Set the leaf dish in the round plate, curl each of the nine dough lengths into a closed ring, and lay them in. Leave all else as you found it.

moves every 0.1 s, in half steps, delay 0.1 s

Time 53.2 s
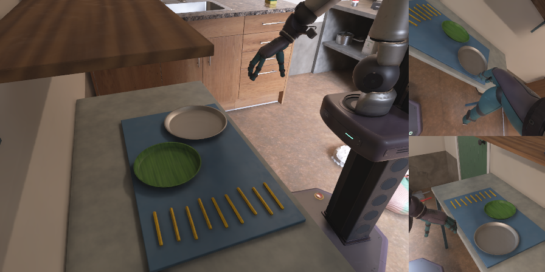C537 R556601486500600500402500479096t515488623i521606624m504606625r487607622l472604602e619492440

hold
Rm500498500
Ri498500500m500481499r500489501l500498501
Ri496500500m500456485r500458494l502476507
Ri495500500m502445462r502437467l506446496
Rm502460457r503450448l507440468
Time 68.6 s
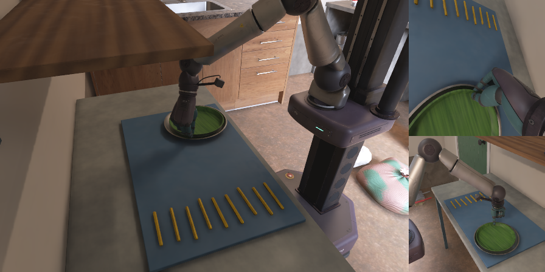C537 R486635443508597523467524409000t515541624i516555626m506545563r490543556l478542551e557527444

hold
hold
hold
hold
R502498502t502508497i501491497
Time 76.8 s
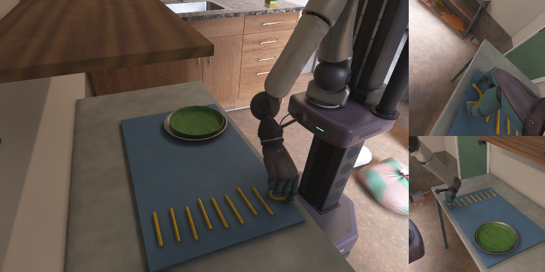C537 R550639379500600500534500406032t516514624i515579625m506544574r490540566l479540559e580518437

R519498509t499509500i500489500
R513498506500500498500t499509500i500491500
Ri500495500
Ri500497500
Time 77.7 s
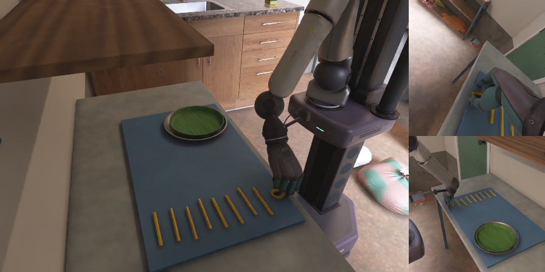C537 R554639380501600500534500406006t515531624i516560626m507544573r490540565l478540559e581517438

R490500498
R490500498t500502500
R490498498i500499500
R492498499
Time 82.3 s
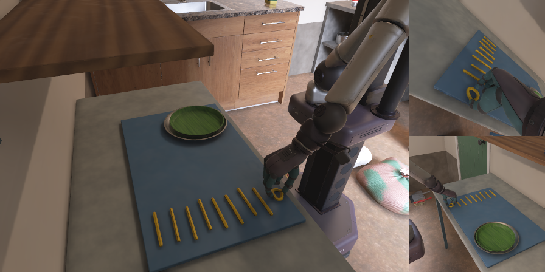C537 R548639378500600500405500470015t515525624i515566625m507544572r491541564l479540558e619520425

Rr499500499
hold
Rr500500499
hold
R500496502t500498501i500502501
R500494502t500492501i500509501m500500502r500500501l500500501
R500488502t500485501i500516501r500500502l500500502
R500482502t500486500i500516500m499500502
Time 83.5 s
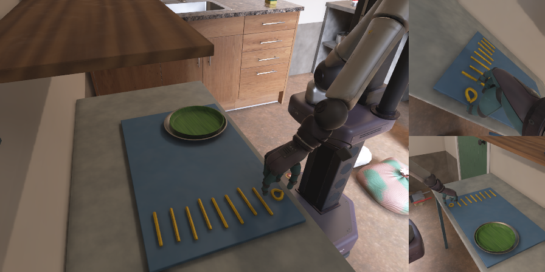C537 R548636379500600500405500470039t515510625i515584625m506544574r490541566l478539559e619519427

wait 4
Rt500499500i500501500
Rt500494501i500507501
Rt500486500i500514500
Rt500482499i500517498
Rt500485498i500513498
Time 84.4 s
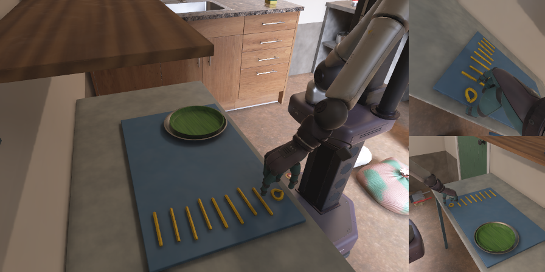C537 R548636379500600500405500470055t515500625i515596626m506544574r490541566l478539560e619519427

hold
hold
hold
hold
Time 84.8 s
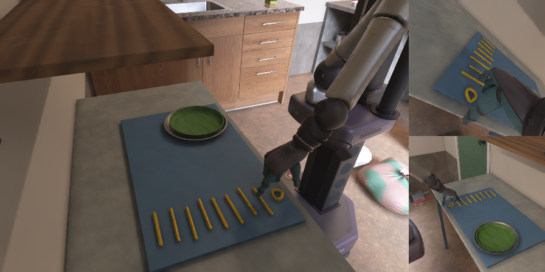C537 R548636379500600500405500470072t515488623i515605624m506544574r490541566l478539560e619519427

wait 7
R498500502t500511502i500488502
R494500501t500516501i500482498
R490502500t500514499i500485496
R489504502t500510494i500487486
R489506502t500510488i501489485
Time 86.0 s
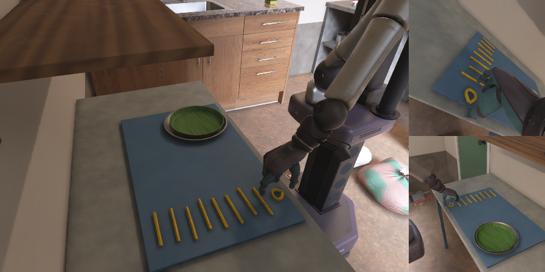C537 R547636378500600500405500470048t515503624i515588622m506544574r490541566l478539560e618519427

R491508503t501510485i501490489
R494510501t501511488i501490496
R496512501t501512493i501490499
R498514502i502488500
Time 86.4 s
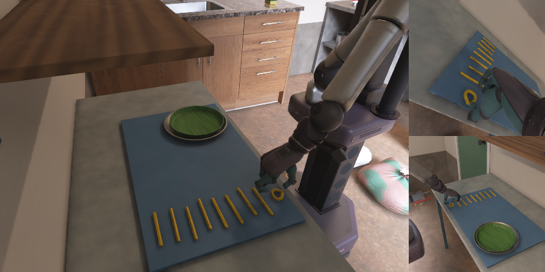C537 R545638378500600500405500470028t516516609i516574608m506544574r490541566l478539560e617520425

R498516502t502510499i501495500
R500518502t501507500i500495500
R500518502t501505500i500497500
R502516502t499497500i500498499
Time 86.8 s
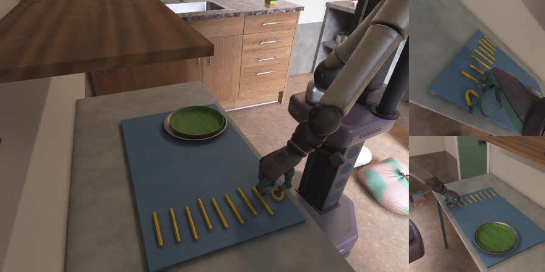C537 R545641378500600500405500470011t517528607i518564608m506544574r490541566l478539560e617522422

R502514502t500498499i501495498m500500498r500500498l501501498
Rt500502500i500499500m500500501r500500501l501500500
hold
Rt500504501l500500501
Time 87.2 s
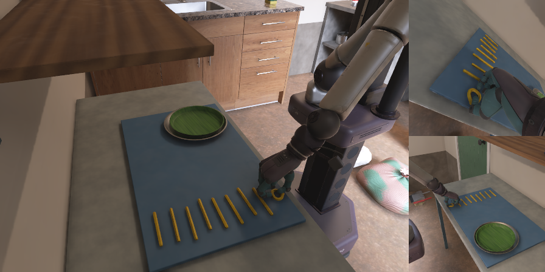C537 R545643378500600500405500470008t517529606i518560607m506543573r490541565l479539559e618523420

Rt500501499i500497499m500501500r500500499
R500500502t500501500i500500499r499500500
Rt500501500
Ri500501500m500500501
hold
R498500502t501501500
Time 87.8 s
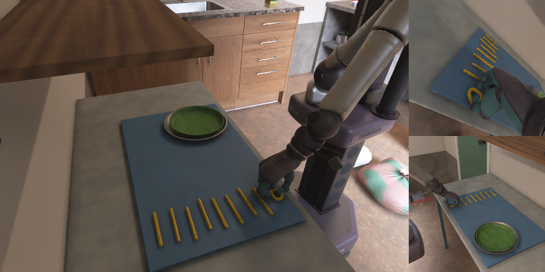C537 R545643378500600500405500470005t517532606i518562607m506544574r490540566l479539560e618523420

hold
Rr501500500
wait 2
Rt500504500i501495500
Ri500495500
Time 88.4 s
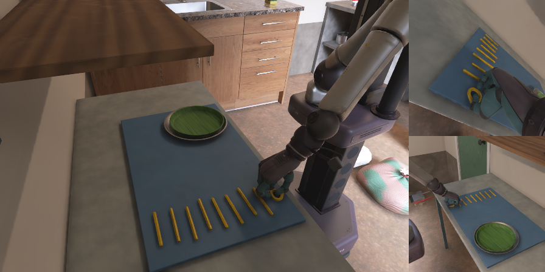C537 R545643378500600500405500470004t518534606i518561608m506544574r491541566l479539560e618524420

Ri500495500
Ri500495500
Rt500501500i501495500
Rt500497500i501495500
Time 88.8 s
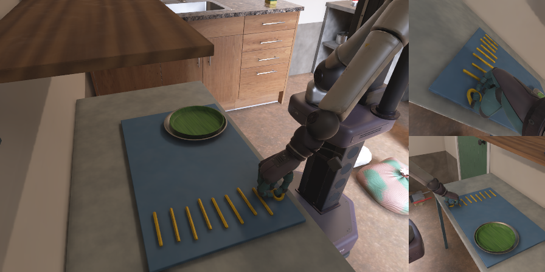C537 R545643378500600500405500470000t518537606i519555608m506543574r491541566l479539560e618524420

Ri501495499
Ri501495499
Ri500495499
Rt500503499i500499499m500500499r500500499l500500499
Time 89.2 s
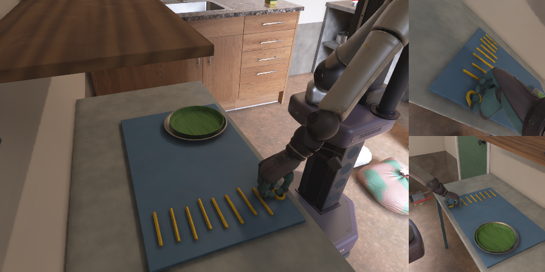C537 R545643378500600500405500470000t518533607i520550608m506544575r491541566l479539560e618524420

R500488502500498500500t500504499i500499499m500500497r499500497l500500498
R500466502500492500500t500504499l500500497
R494442511500482500500m500500497r500500497
R483422527500470500500t500503499i500498499m500500497l500501498
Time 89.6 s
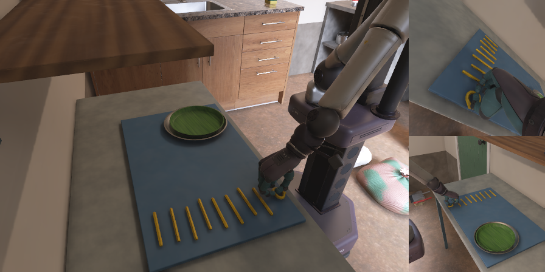C537 R545641378500600500405500468000t518535607i519550608m506544572r490540563l478539557e617522421

R472424542500462500500
R464442551500464500500
R464462552500468500500
R464476551500472500500
